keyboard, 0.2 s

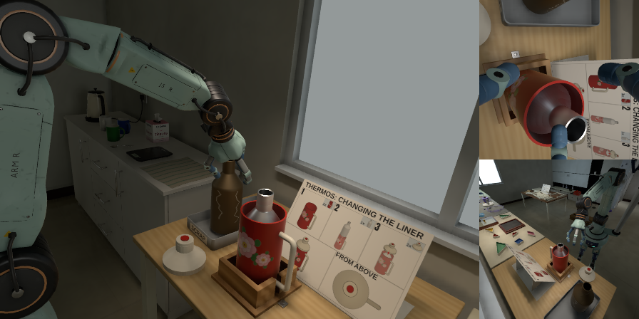R 10 340 825, 24 82 52, 95 -31 5, 82, tips 0 -49 147, 42 24 146, -42 25 147. Camera 700, 3 35 94, 100 -7 0

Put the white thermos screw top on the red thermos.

> a31 f7 w12 k5 q11 l3 x1
